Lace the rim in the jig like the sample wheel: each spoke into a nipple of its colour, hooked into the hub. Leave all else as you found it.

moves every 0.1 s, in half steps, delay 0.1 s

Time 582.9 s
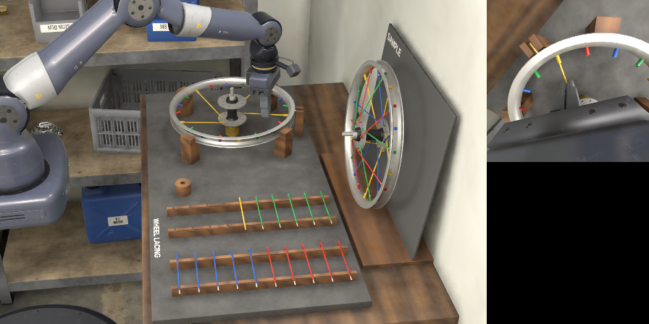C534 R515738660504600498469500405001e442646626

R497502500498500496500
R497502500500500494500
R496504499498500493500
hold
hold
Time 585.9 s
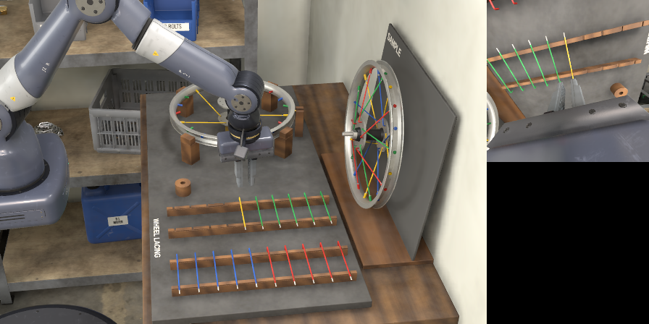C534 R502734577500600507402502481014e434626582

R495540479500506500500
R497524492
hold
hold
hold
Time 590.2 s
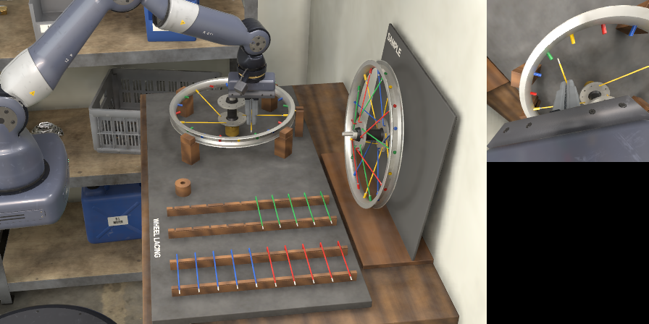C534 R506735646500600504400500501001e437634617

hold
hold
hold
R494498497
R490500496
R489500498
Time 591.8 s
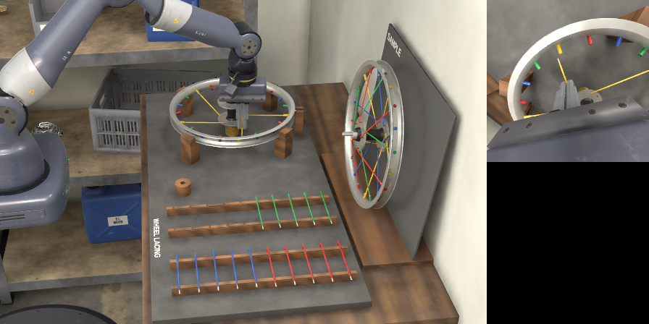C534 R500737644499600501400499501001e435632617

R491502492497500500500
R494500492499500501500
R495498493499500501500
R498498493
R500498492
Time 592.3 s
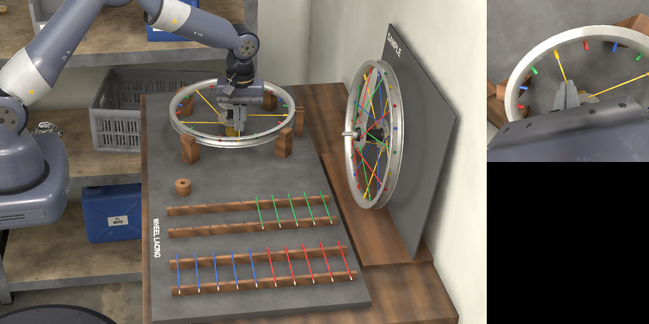C534 R499738643498600499400498501001e434631617

R498498490
R498498490499500499500
R498500493497500500500
R497500494
R497500494497500500500
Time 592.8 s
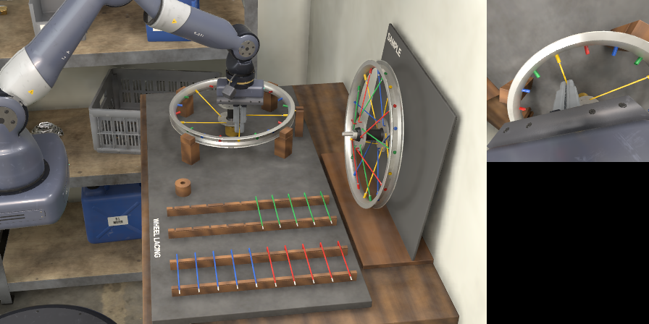C534 R499738641498600498400498501001e434631616

hold
hold
R499500499497500500500
hold
R499500499497500500500
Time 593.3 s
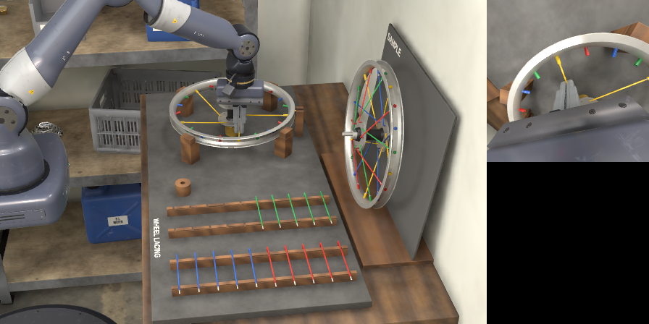C534 R499738641498600495400498501001e434631617

R499500499497500500500
R499502499496500499500
R499502499494500500500
R499500499494500500500
R499500499496500499500
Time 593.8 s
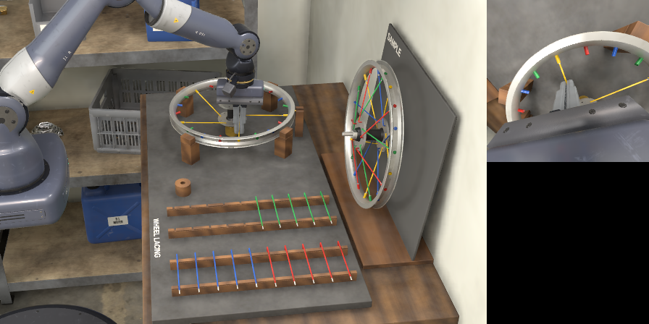C534 R499739641498600491400498501001e435632618

hold
hold
hold
R500498497500500500513
hold
hold
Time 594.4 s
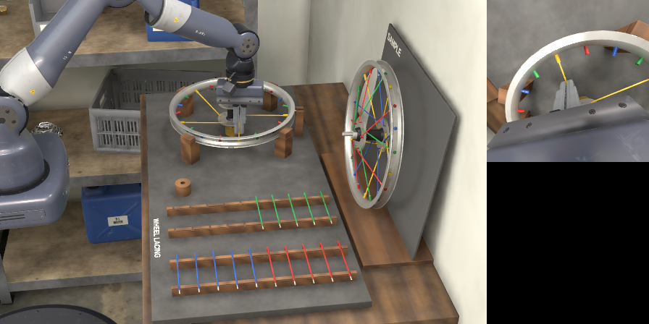C534 R499739641499599490400499501009e435633618

hold
R497488497
R495470493
R492456479
R487454455503498500500
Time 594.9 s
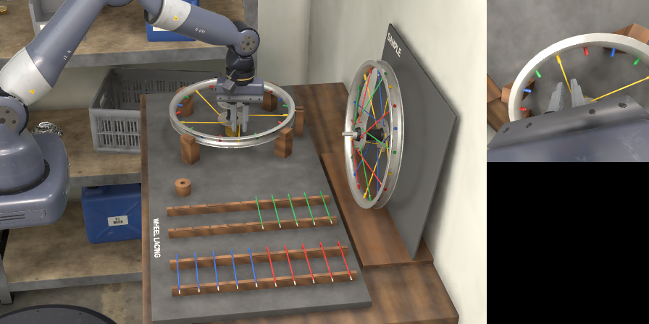C534 R499735640499599490400499501014e433629617

R482460429504498501500
R477470402504498501500
R473482388506496500500
R472494386508496500500
R472500386508496500500
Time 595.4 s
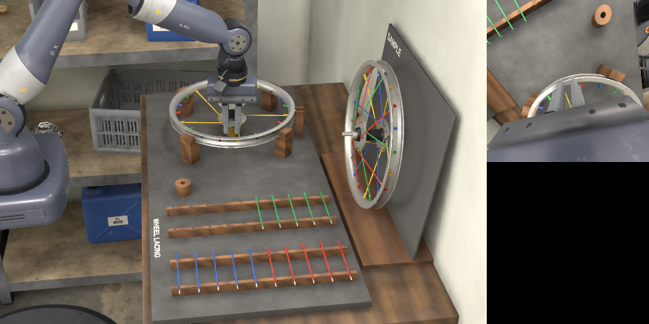C534 R494727620498600494400498499014e426621605

R473504385507496501500
R472508384507496501500
R472512386508496500500
R473514388508496500500
R473514388508496500500
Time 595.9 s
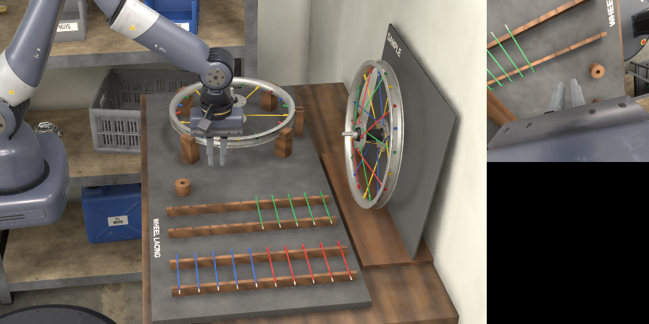C534 R486729589498600502400498495014e421616589

R473514388508496500500
R473514388508496500500
R473516388507496501500
R473518388506496500500
R473516388506496500500
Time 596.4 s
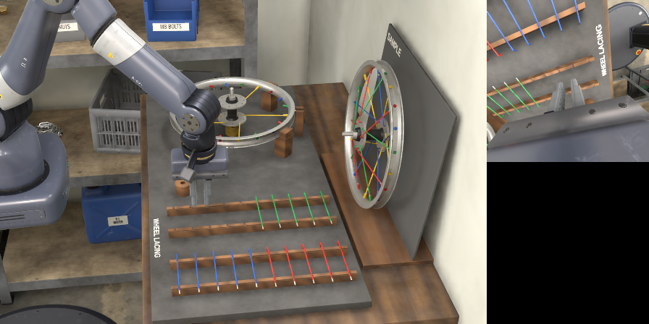C534 R479733558498599511400499491014e421618573

R473516388506496500500
R476518396506496500500
R478520409506496500500
R482524426
R487528452
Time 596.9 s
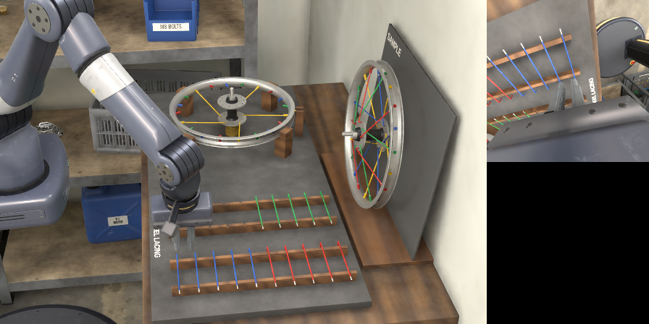C534 R472738529498599517401500487014e421625556

R492522476500500500500
R497510492
hold
hold
hold
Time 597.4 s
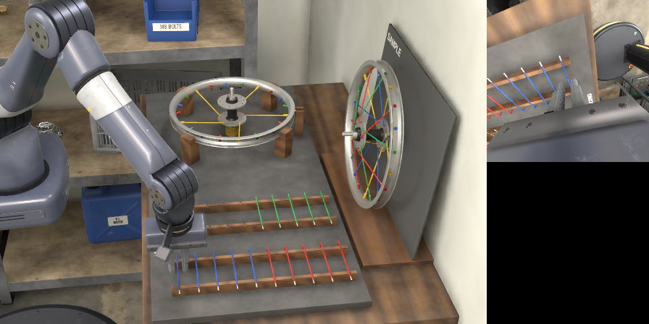C534 R470743522498598518401500487014e422628551

hold
hold
R500498503
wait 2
R499500501
hold
R499502501
R497512500
R494524500
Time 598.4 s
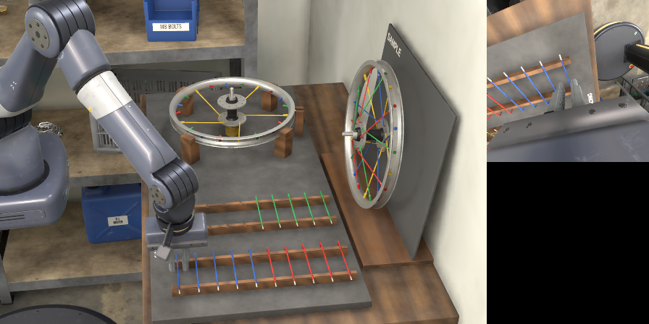C534 R470744522498598517401500487014e423629551

R496524502
R499520501
R499512501
hold
hold
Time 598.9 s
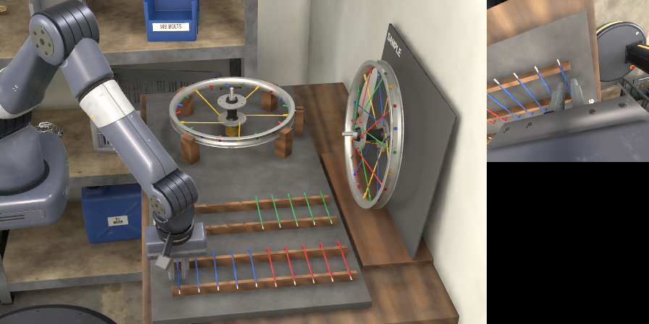C534 R470749522497598518401500487014e424631549

R500498500500500500486
hold
hold
hold
R499496501
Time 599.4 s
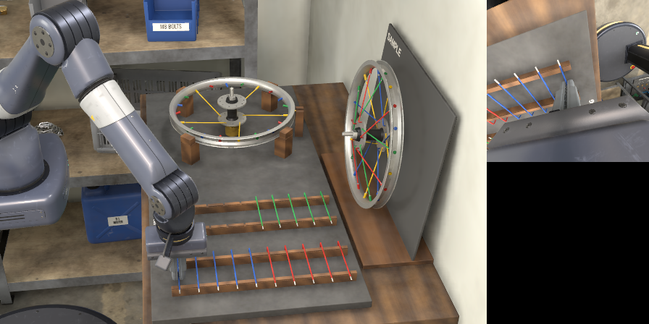C534 R470749522497598518401500487002e424631549

R499482501
R497466506499498499500
R500462527498486496500
R501466552500468494500
R502466583500446489500
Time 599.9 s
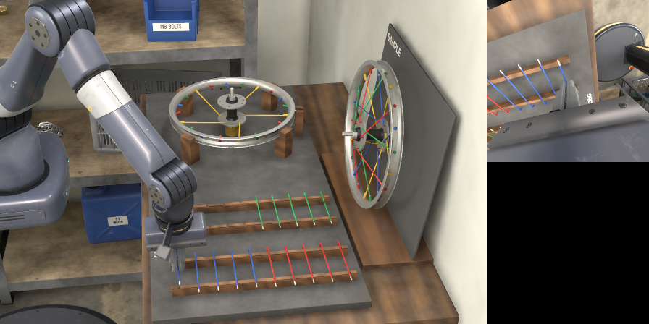C534 R470742526498599517402502479001e421625555

R504466607498428485500
R504466616498418482500
R503466617498410482500
R503464612497408483500
R504462607494408483500
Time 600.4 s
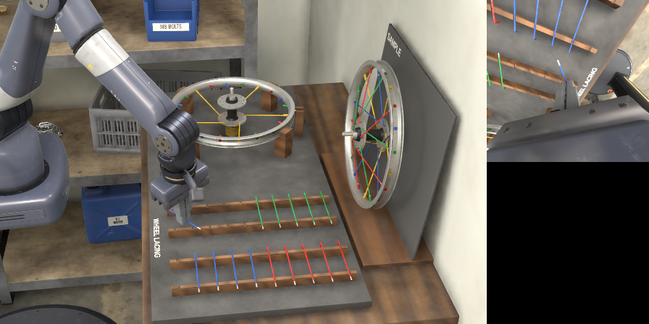C534 R472733555501599514443512419001e415614573

R504462602494408483500
R505462600495406485500
R504464596494406486500
R504464596494406486500
R503462593494406486500
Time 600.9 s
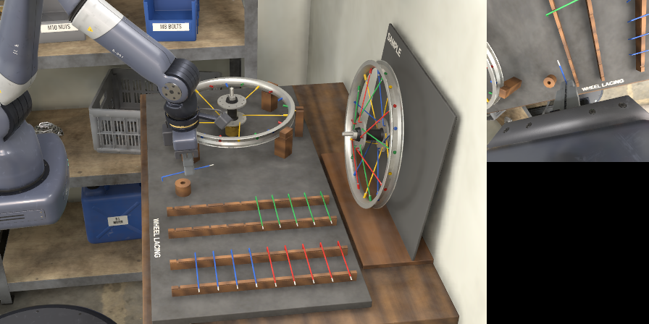C534 R473724580505599510520509402001e408609585

R503464590492408488500
R503464593490406488500
R505466595490406488500
R503466593490406488500
R503468593488406489500
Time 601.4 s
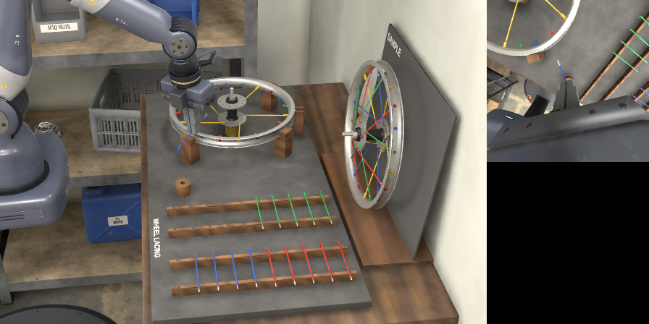C534 R475714606509599507589495454001e401606595

R505470595488408492500
R504474596487406493500
R504478596487408491500
R505484600486406492500
R505492606484408494500
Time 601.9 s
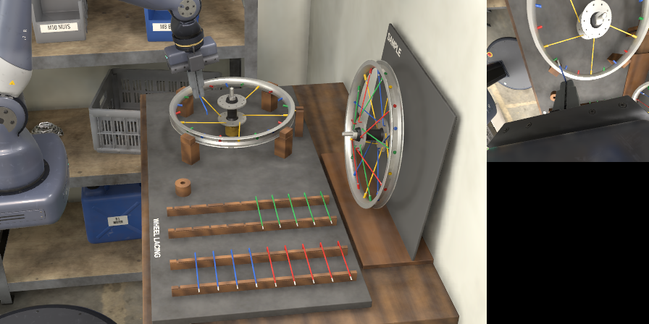C534 R476706636513599503586487549001e401607605

R504502610486410495500
R506518612486412495500
R507538607486418495500
R503562590487436496500
R503580571491454497500
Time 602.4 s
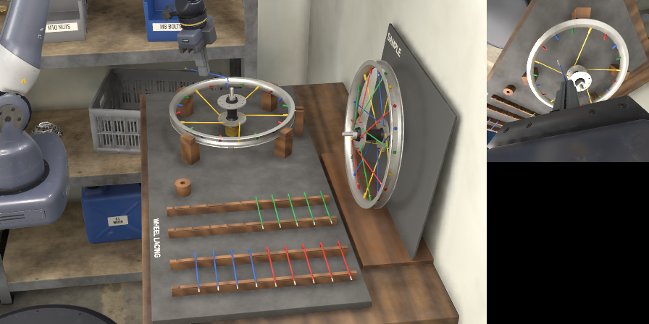C534 R478710663516599500529496596001e408613618

R503588544496472499500
R502586524499484499500
R502564510501492499500
R499546501
R499522499
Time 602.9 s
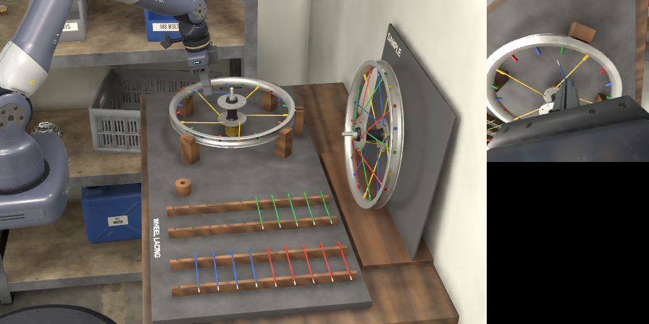C534 R479733676518598499502500600001e417624631

hold
hold
R498498496
hold
R498500493
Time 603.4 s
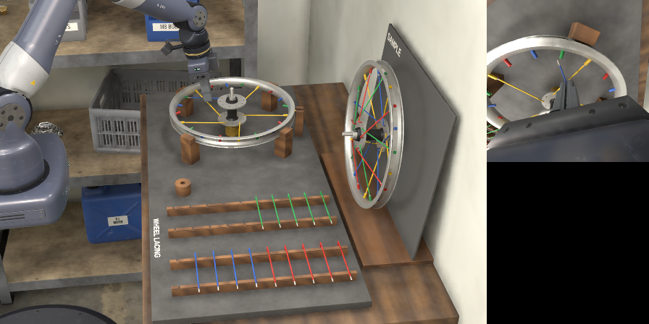C534 R478735675518598499503500600001e418625631

R497500489
R497500486
R498500487499500501500
R497502489
R495504487
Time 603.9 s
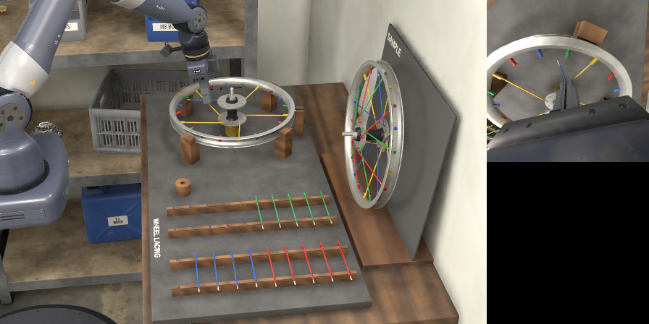C534 R478736673517599499503501600001e418624630

R497502486501500501500
R497502486
R497502486
R495502487499500501500
R495500487500500503500
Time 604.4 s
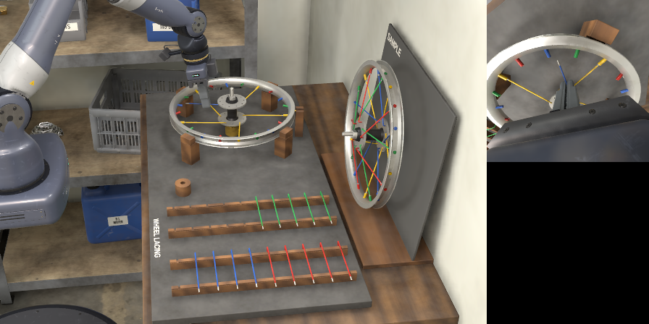C534 R477737670516599499503501600001e418623629

R495502487
R494500489500500503500
R493500493
R493500496
R493500496
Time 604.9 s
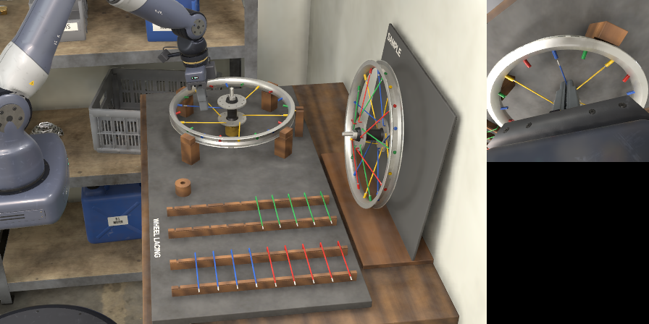C534 R476737668514599499503501600001e418623628

R493498499
R493498499
R491498497500500503500
R491498497
R494500497
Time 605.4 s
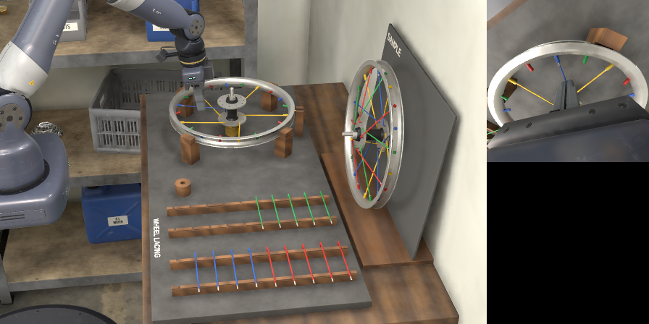C534 R474737668513599499503501600001e417622628

R496500499500500503500
hold
R499500499500500503500
hold
R500500497501500501500
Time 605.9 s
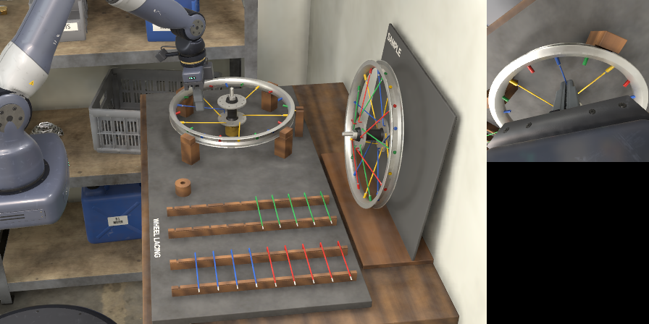C534 R473738668510599499503501600001e418623628

R500500497501500501500
R500500497500500503500
R500500497499500504500
R500500497500500506500
R500502500502500504500
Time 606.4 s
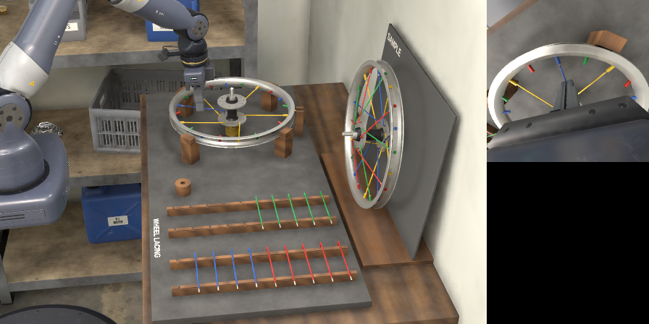C534 R474738668507600499503501600001e419623628

R499502499502500504500
R500500497500500503500
hold
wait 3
R498498496
R500498494
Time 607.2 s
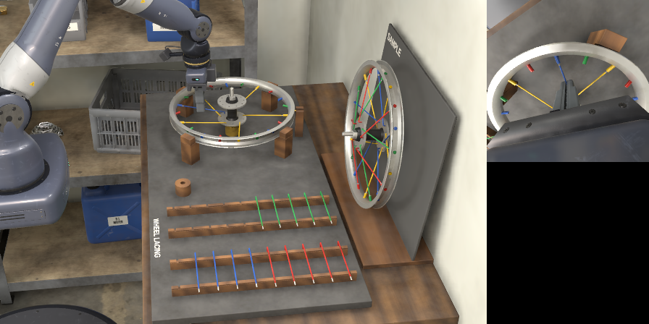C534 R474739668505600499503500600001e420624628

hold
hold
R500498497500500500513
hold
hold
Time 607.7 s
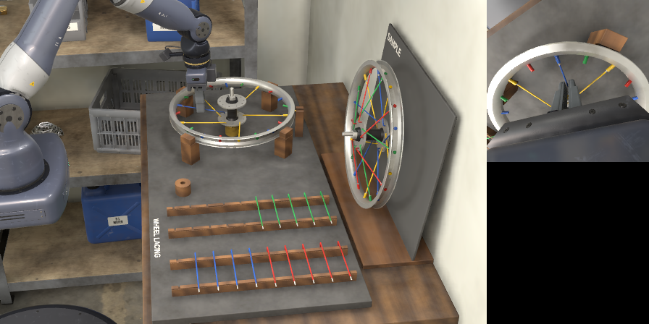C534 R474738668505600500502500600014e420624628

hold
R498488496500502500500
R498468490500504500500
R500456470501516501500
R499454442503536500500
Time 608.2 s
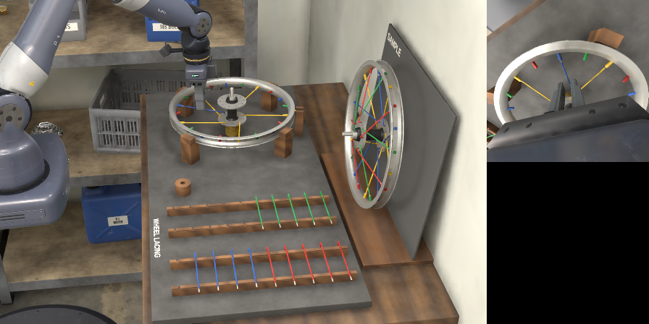C534 R474733665504600500508500600014e418621625

R501460414504560501500
R503472391506580503500
R504484381506592503500
R503492388506594503500
R503498391507596504500
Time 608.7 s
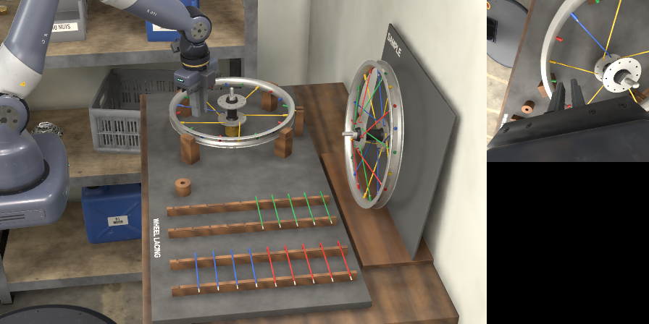C534 R475727640504600502567496575014e414614612

R503502397506596505500
R503504402505594507500
R502506404505596507500
R502508407505594507500
R504508408505596507500
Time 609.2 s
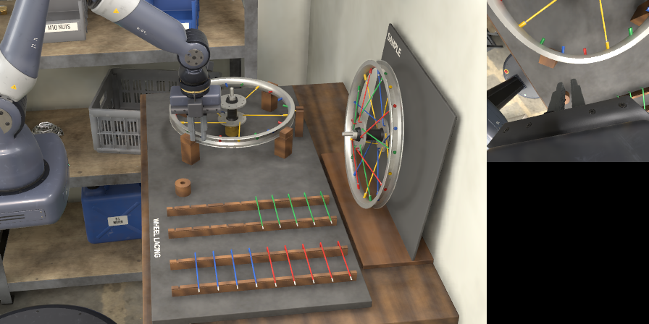C534 R476728610502600507599499484014e413611597

R504508411503594508500
R502508409503594508500
R502508409503596511500
R501510411503594511500
R502512409503596511500
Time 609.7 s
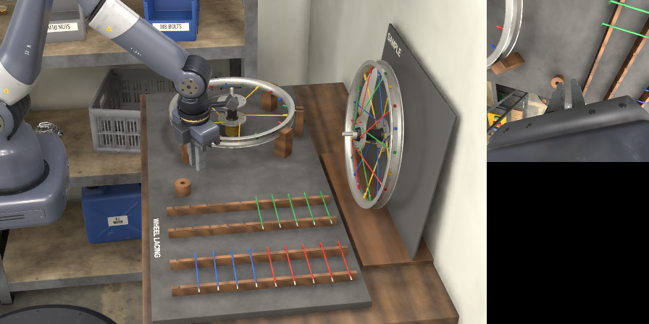C534 R477730588500600510556508418014e415612589

R504510408503596511500
R504510408502594513500
R502512407502594513500
R504512405502594513500
R503512399502594515500
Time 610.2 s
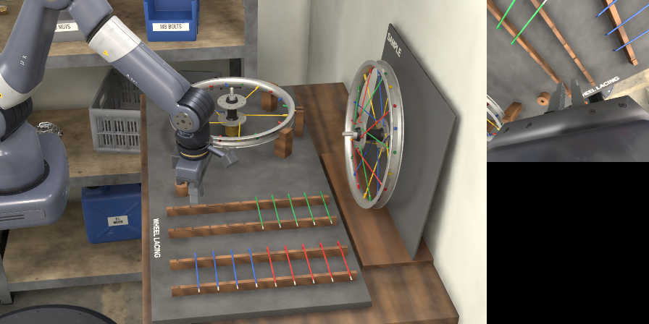C534 R478734560499599514460512409014e420617573

R505512395502592515500
R504514387502594515500
R503516391501586514500
R503520397501576514500
R503522418500558511500
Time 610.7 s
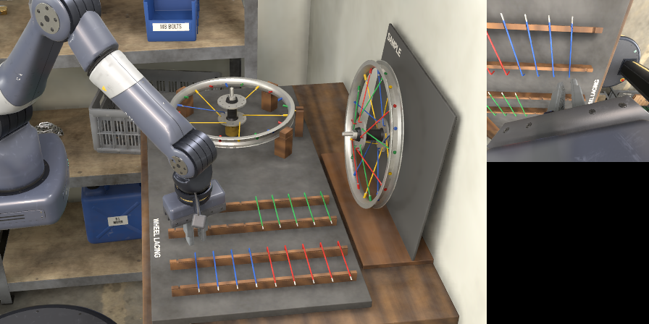C534 R478738533498599517407505462014e424624560

R501526446499538507500
R499522472499520504500
R500510489
hold
hold
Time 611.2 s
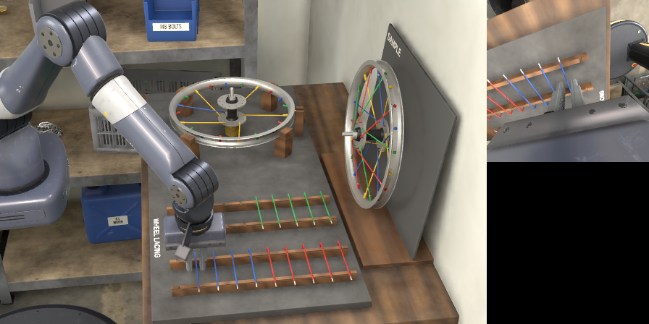C534 R479743522497598518401500487014e427632551

R499500501
hold
hold
R497500503
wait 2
R499498501
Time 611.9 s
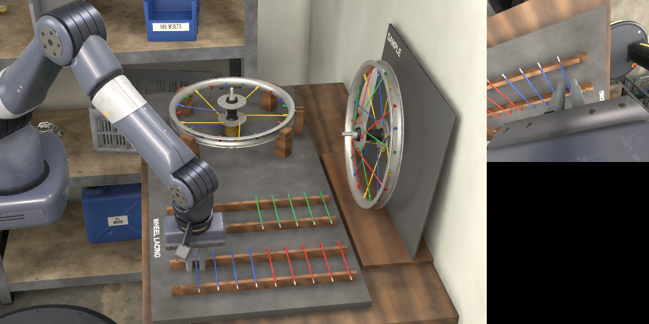C534 R479743523497598518401500487014e427632551

hold
R499502501
R500512503
R502524504
R501526501
R500518500
R499508501
